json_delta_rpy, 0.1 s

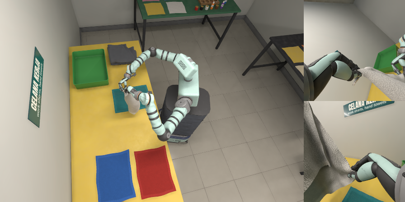R 590 112 226, -24 76 -60, 89 42 17, 0, tips 13 34 104, 18 43 106, 3 41 106. L 528 256 452, 49 -26 -83, -73 40 -55, 0, tips 14 -32 105, 19 -45 106, 3 -39 104. Base. Camera 381 929 1532, -3 -50 -87, -99 -10 9

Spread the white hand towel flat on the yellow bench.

{"right": {"position": {"x": 2.7, "y": -6.8, "z": 7.6}, "rotation": {"roll": -2.1, "pitch": -2.0, "yaw": -0.8}}, "left": {"position": {"x": -0.9, "y": 4.2, "z": -4.0}, "rotation": {"roll": 0.0, "pitch": 0.2, "yaw": 3.3}}}
